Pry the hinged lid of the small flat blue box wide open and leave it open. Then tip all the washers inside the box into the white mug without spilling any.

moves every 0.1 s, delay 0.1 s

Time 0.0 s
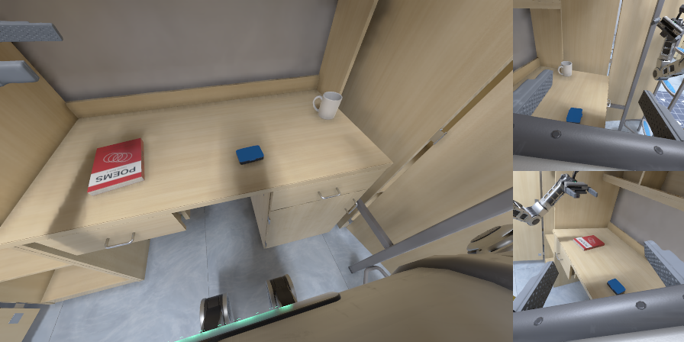C550 R559512292405512530522456587110e608577268 L430519316593507536535511407110e391567249

hold
R500502500 L500502500
R500508500e500508500 L500508500e500508500
R500516500e501516500 L500516500e500516500
R500522500e500522500 L500523500e500522500
R500526500e497526499 L500526500e501524498
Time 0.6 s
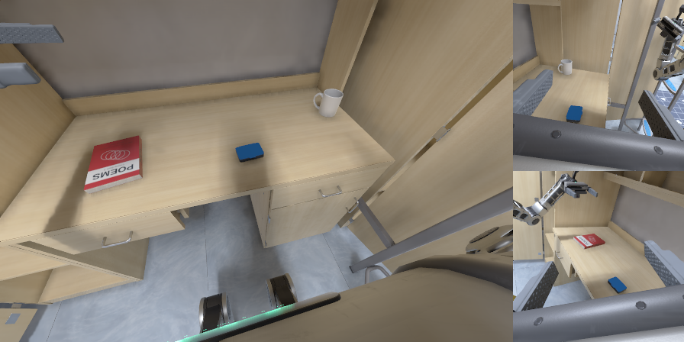C550 R559512292405512530522456587110e607577268 L430519316593507536535511407110e391568248

R500526500e496526499 L500526500e501524498
R500522500e499522500 L500522500e500522500
R500521500e500521500 L500521500e500521500
R500520500e501520500 L500520500e500520501
R500520500e501520500 L500520500e500520501
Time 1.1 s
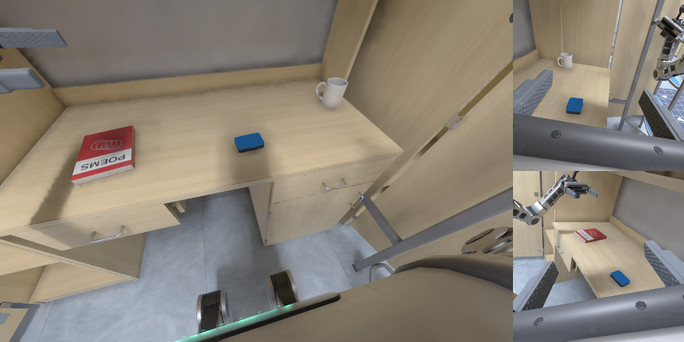C550 R559514292405512530522456587110e606579268 L430521316593507536535511407110e391569248

R500520500e501520500 L500520500e500520500
R500520500e500520500 L500520500e500520500
R500516500e503517501 L500516500e499518502
R500509500e505510502 L500509500e499512503
hold
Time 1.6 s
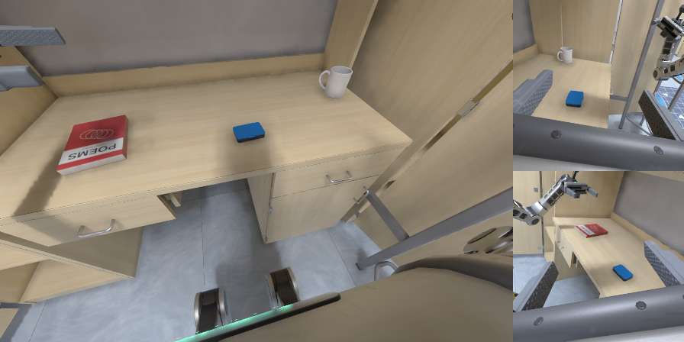C551 R559512292405512530522456587110e608577268 L430519316593507536535511407110e391568249

hold
hold
hold
R499502503499501500500
R493508516492503501500
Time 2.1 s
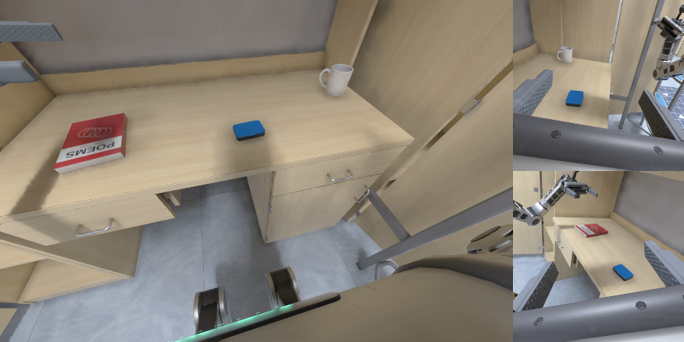C550 R559512293406512531522456587110e608577268 L430519316593507536535511407110e391567249

R486514531484505501500
R478520543478508501500
R472525548476510500500
R467529549475511499500
R464531547475513497500
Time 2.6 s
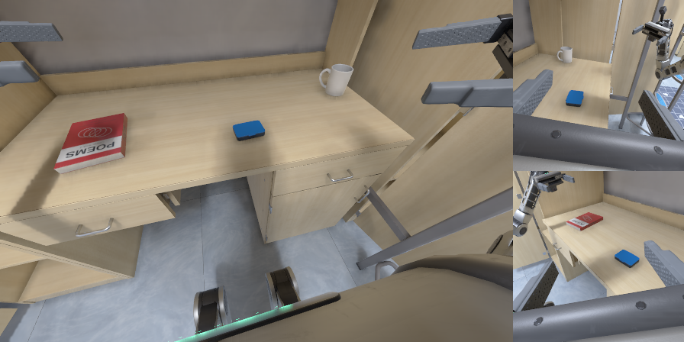C550 R547523314410525536535491593110e612573265 L430519316593507536535511407110e391567249

R461533544477514496500
R461533538480514495500
R471526526486511495500e520450511
R483517515492507496500e513460507
R488511510495505498500e509466504
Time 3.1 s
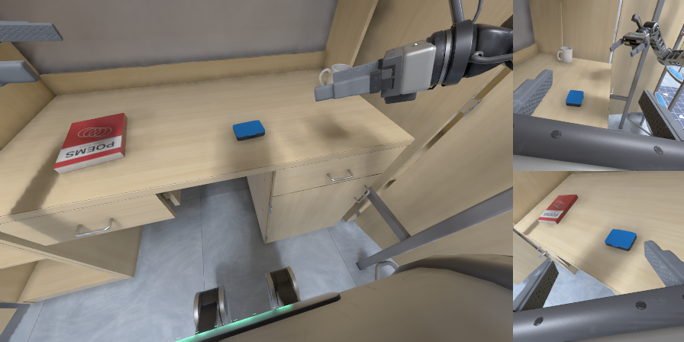C550 R530537330421545542553515583110e623550270 L430519316593507536535511407110e391567249

R489509509496505498500
R488510508496505498500
R489510509496505498500e504422498
R491510510496505497500
R487514512495507496500e480416510
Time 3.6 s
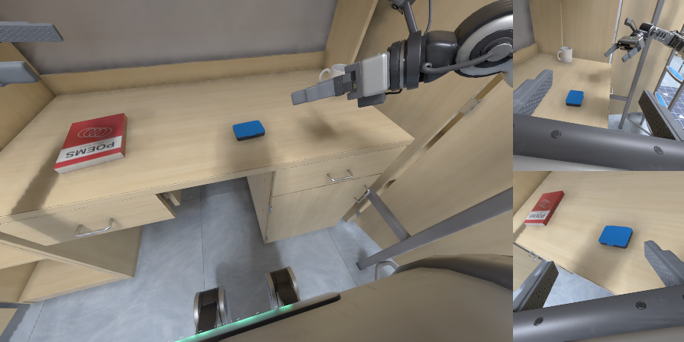C550 R524542335427552545561519577110e624517270 L430519316593507536535511407110e391567249

R480519515495510495500e467429525
R475524515494510494500e462450536
R473525515494511493500e461472543
R473528517496514492500
R471529519498517491500
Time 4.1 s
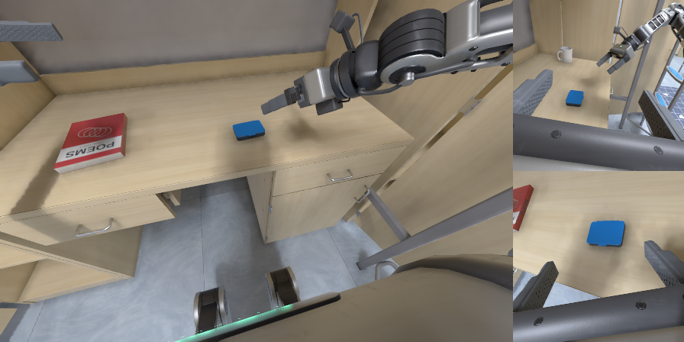C550 R511555342444565552577517561110e604493289 L430519316593507536535511407110e391567249

R470530520501518492500
R471529520504518492500
R475525517507516493500e447516539
R479520513509513494500e465537535
R489513509507509497500e485539524
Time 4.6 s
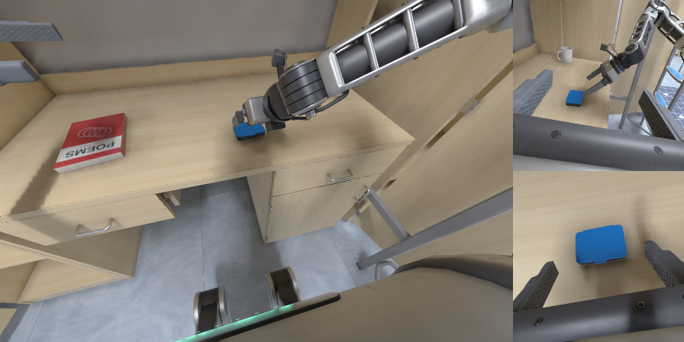C550 R497569351471566569593502537110e577499311 L430519316593507536535511407110e391567249

R497505505503504499500e497524511
Re501506502
hold
hold
R512496497500497500500
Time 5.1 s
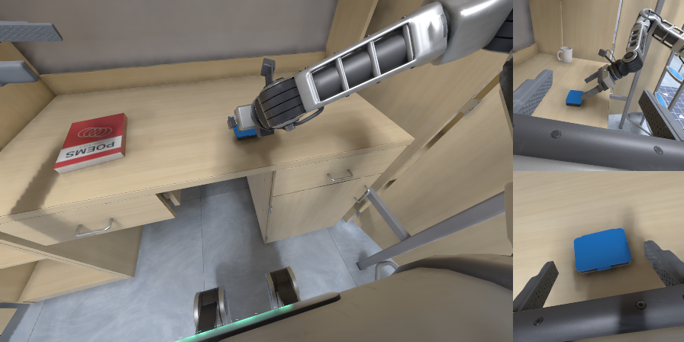C550 R496571352474564572594500534110e576505314 L430519316593507536535511407110e391567249

R530488492500493500500e539489479
R545482488500490500500e557487465
R551480485499489500500
R553481485499489500500
R552481485500489500500
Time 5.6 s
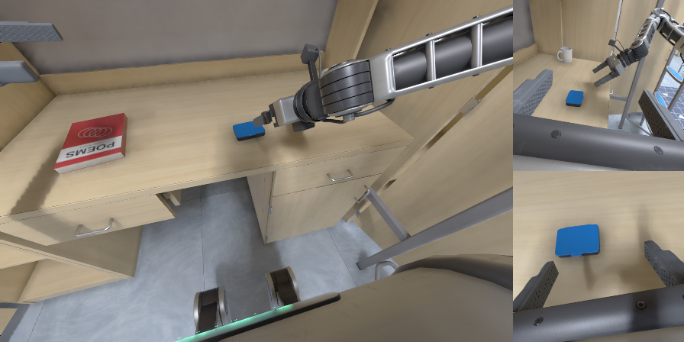C550 R518562346462564567587500549110e606504295 L430519316593507536535511407110e391567249

R548482486500489500500
R542484488499490500500
R534487490499492499500
R528490492500494499500
R519494494500496499500
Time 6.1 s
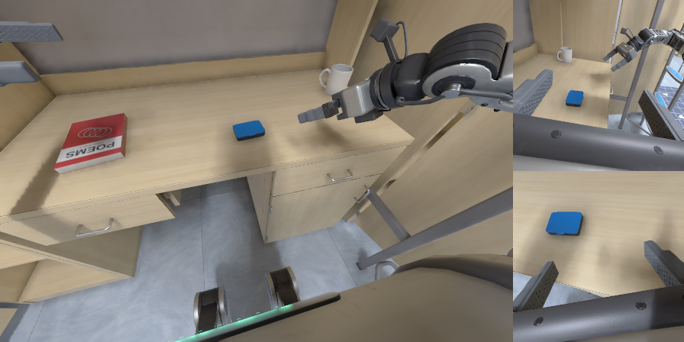C550 R539554341452564560578500563110e626530270 L430519316593507536535511407110e391567249

R509498498499498500500
R502500500
hold
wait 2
R501500501
R502501501499502501500
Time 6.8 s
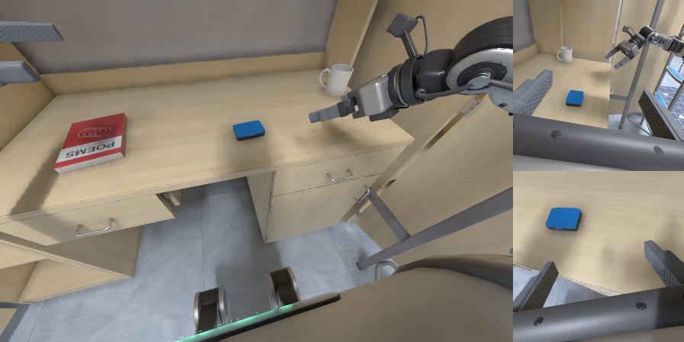C550 R541554340451564559577500564110e626534268 L430519316593507536535511407110e391567249

R503502502499503501500
R503504502498503502500
R504505503498504503500e499509499
R504506504497505504500e499513500
R503506505497506504500e499512501
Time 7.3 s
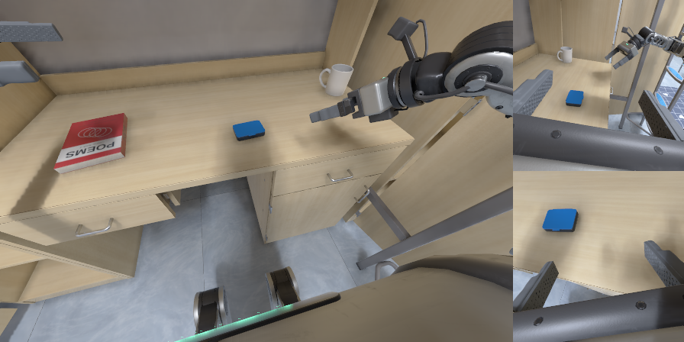C550 R543555341452564560580505559110e626537267 L430519316593507536535511407110e391568249

R502508505496506505500e498511502
R501509504496506505500e497514502
R500510504495506506500e496515503
R497510505495506506500e496514505
R494511505495506506500e494516508
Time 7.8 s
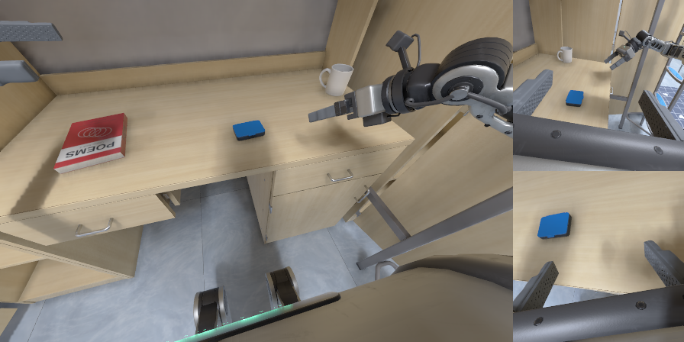C550 R543560344452565559585518549110e624544269 L430519316593507536535511407110e391567249

R490511505495505507500e492517510
R486511504494505507500e491517512
R482511504494504506500e489516516
R478510504495503505500e488514518
R475510503495502505500e486513520
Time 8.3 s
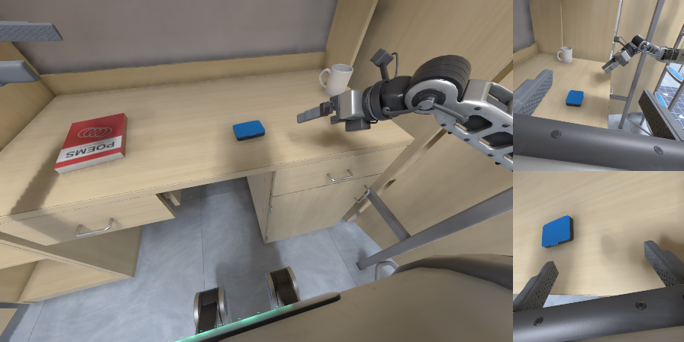C550 R536566346450565557586532539110e619553276 L430519316593507536535511407110e391567249

R472508502495501504500e485510522
R470507501495500503500e483507525
R468506500496500502500e483503526
R467505499497500501500e482500527
R467503499498499499500e481496528
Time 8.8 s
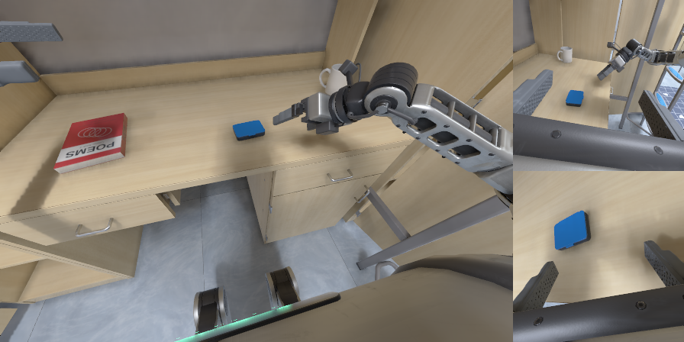C550 R520569347447567552585540535110e610556289 L430519316593507536535511407110e391567249

R468503498499498498500e480492527
R470502498500498497500e480489526
R472502498501499496500e481486525
R475501499502500494500e480482525
R479500499503500493500e480480523
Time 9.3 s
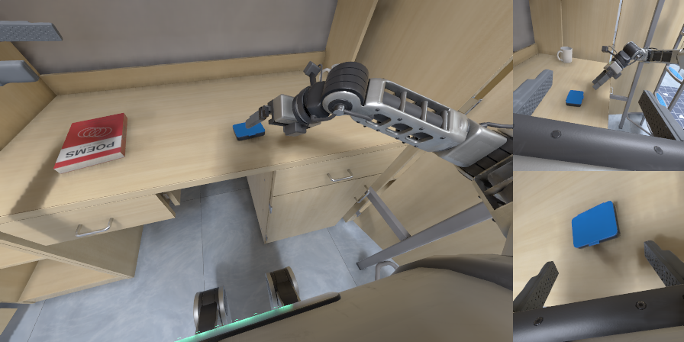C550 R504571346450570551586535536110e599550303 L430519316593507536535511407110e391567249

R482500500505500493500e482478520
R486500502505500493500e484477517
R489499503506501493500e485476515
R493498504506501493500e487476512
R496498505506502493500e488476510
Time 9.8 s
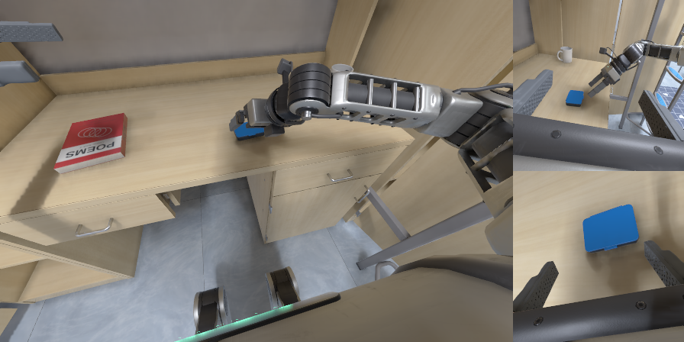C550 R496571346460570558590520538110e589537312 L430519316593507536535511407110e391567249

R498497507506502494500e487477508
R499497507506502494500e489478507
R501496507506502495500e491482505
R501496506506502495500e492484503
R502497506505502496500e493486503
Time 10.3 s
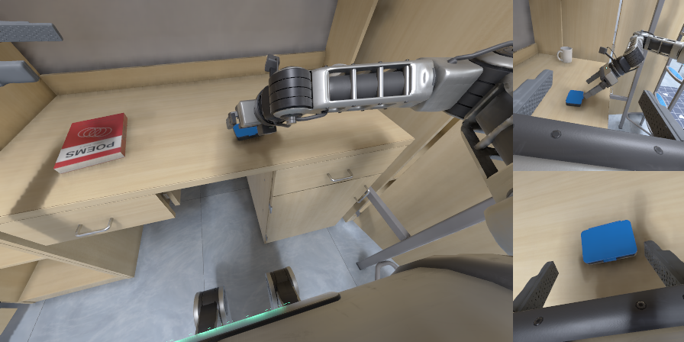C550 R495570350469567567593506536110e584527315 L430519316593507536535511407110e391568249

R502498505504501497500e496490501
R502496504503501498500e496491501
Re499494500
hold
R500500500
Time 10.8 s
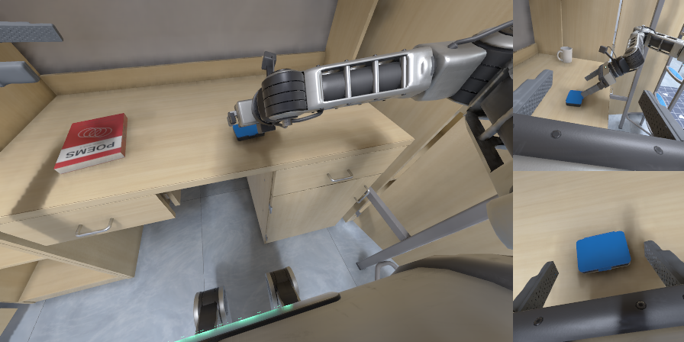C550 R496567352473564572594500535110e582522316 L430518316593507536535511407110e391567249

hold
hold
R500501501
R499507503
R498515506501500500500
R497520508
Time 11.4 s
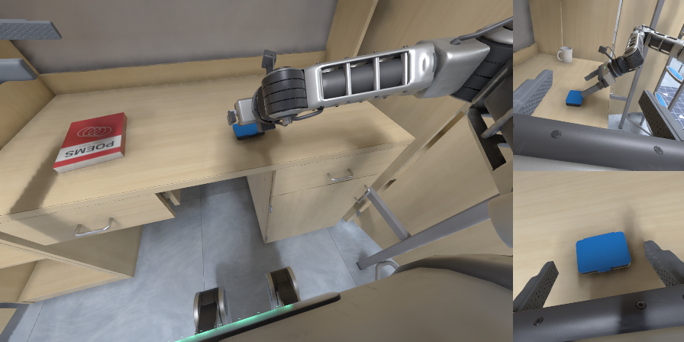C550 R496569353473565572594500535110e582524316 L430518316593507536535511407110e391567249

R497521510
R497521510
R497519509
R497516508
R498513507
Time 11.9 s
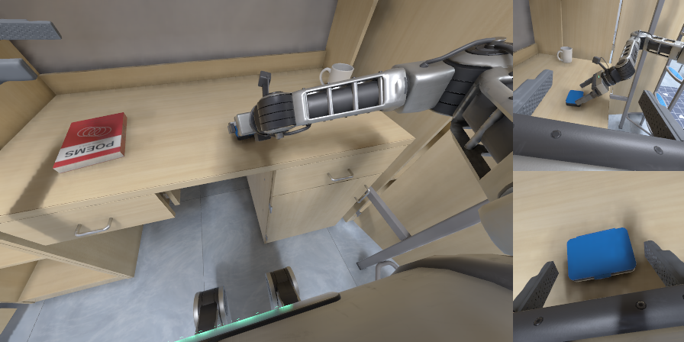C550 R494580358473564572594500535110e579530317 L430518316593507536535511407110e391567249

R498510506
R498507505500500499460
R499504503500500499460
R500501501500500500460
R501501500500500500490
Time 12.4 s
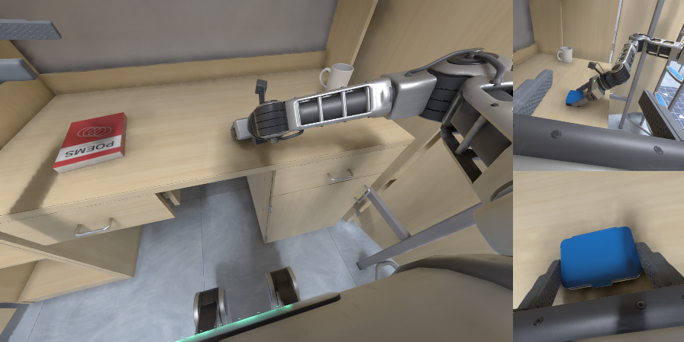C550 R493584360474564572594500535092e578532318 L430518316593507536535511407110e391567249

R500498500500500500490e501496500 L502502501500499500476
R499483500500499500490e502488500 L509509506500494499500
R495464499500497500500e503478499 L518517512499488497500
R487448496500491500500e503473498 L526525517498483496500
R479440494500485500500e504468496 L531529520498480496500
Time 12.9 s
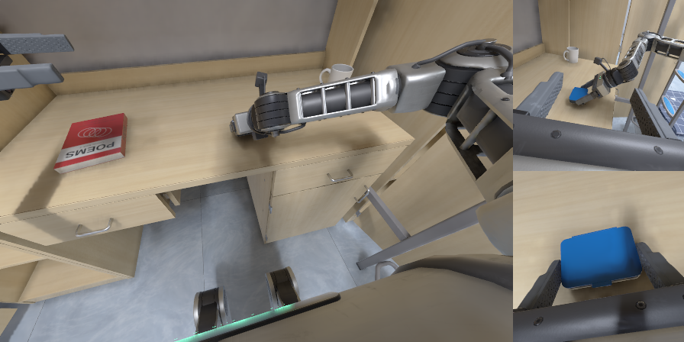C550 R492574360471564571593500538092e579524317 L435524320588505547546509412086e394575244

R472439493500480500500e501469496 L532531520498479496500
R468443491500477500500e498473496 L530530519499480496500
R468454491500476501500e495481498 L526526517499482496500
R470468491500478501500e493489500 L523523515499485497500
R475480492500481500500e492493501 L518519512499487497500
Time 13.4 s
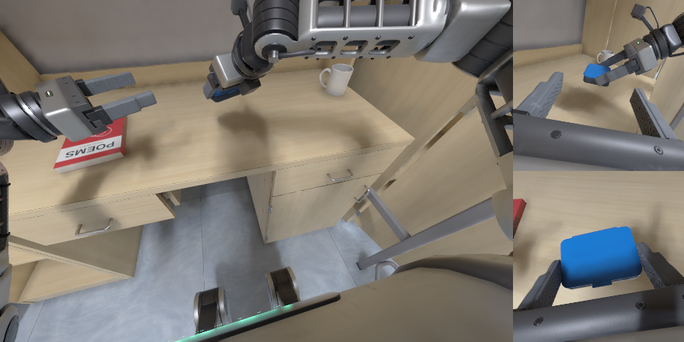C550 R477546355446564554571500570092e577512316 L450539330567501574574502433086e404587236

R480488494501485500500 L514515509499490498500
R490494497501492500500 L507508505500494499500
R497499499
hold
L500500500
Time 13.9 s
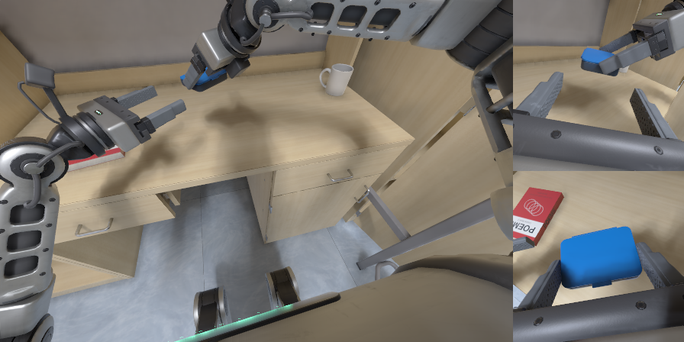C550 R470542353438564544558500582092e575511316 L455544333558499582582500442086e409591235

hold
L501500502
L508501510
L515501519
L518501525
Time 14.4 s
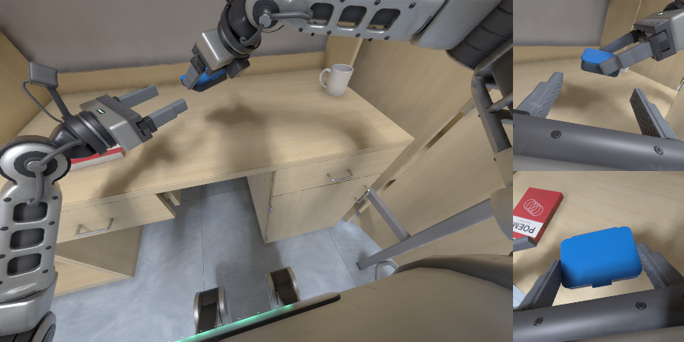C550 R470542353438564545558499582092e575511316 L457544336558500582582500442086e412591240

L518501526
L517501523
L515500519
L512500515
L509500511
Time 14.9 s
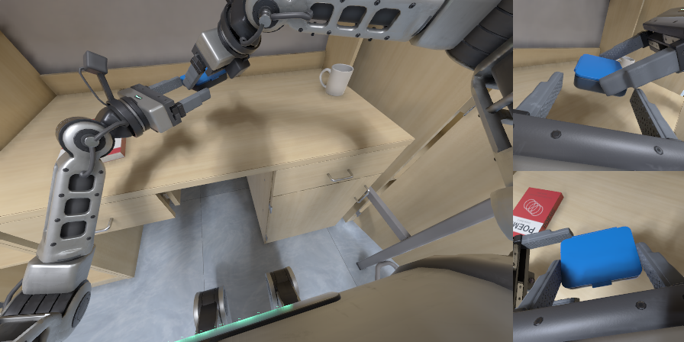C550 R470542353438564545558499582091e575511316 L466544348558500582582500442086e419590250

L505500506
hold
hold
L499500500500500500460
L499500500500500500460
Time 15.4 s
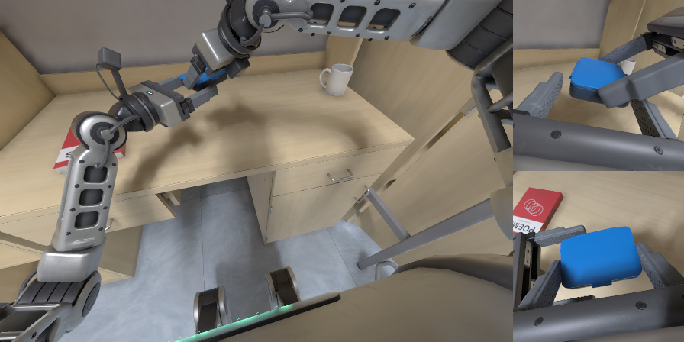C550 R470542353438564545558500582091e575511316 L468544351558500582582500442084e420590252

L499500500500500500460
L499500500500500500490
L499500500500500500490
L499499500500500500490
hold
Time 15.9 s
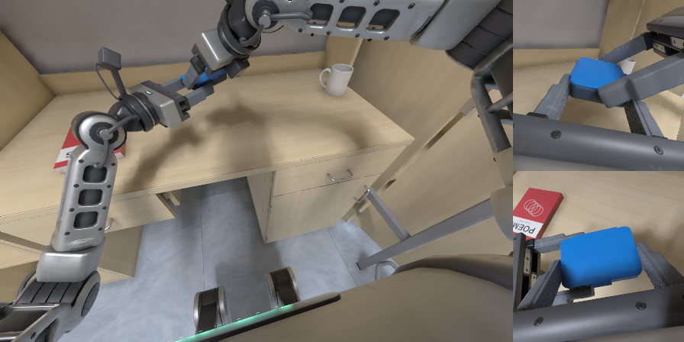C550 R470542353438564545558500581092e575511316 L468544351558500581581500442064e419590252

hold
L500500500
hold
hold
R500500500500500500519
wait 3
R504497496502500501500
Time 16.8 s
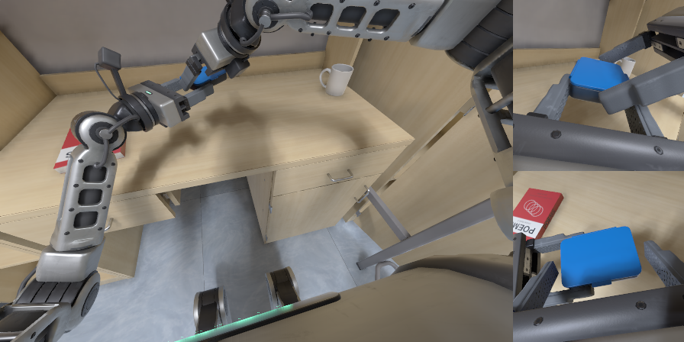C550 R470542353438564545558500581110e575511316 L467544351558500581581500442064e419590252

R510491491504500504500
R513486489505500507460 L500499500499500498500
R512484490505500506460 L500499500497500495500
R511487491504500505460 L500500500494500492500
R511491491503500504460 L500500500492500490500
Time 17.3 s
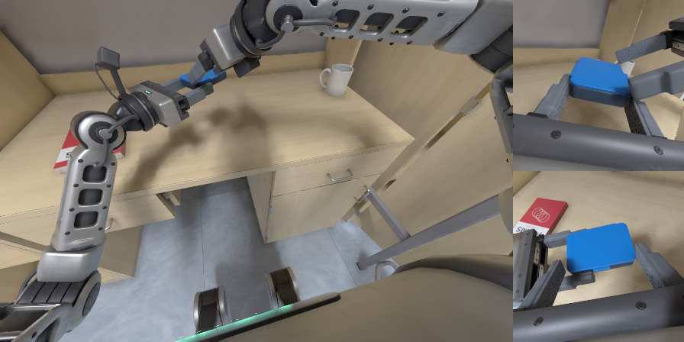C550 R475536349433555549558498581070e584512313 L467544351558500581581494442064e421590252

R510499493503500504460 L500500500492500489500
R507506495503500504462 L500500500492500488500
R503511498502500504500 L500500500492500489500
R500513500502500504500 L501499500493500491500
R496513503502500502500 L500499500495500493500
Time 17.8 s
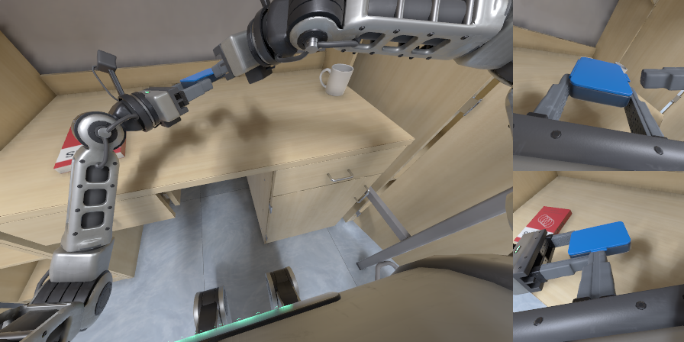C550 R478538346429547552558499581000e590517311 L467544351558500581578470445064e425592252

R493510505502500501500 L500499500497500495500
R492506506501500501500e492501504 L500499500499500497500
R493503506
R495499504
R497497502
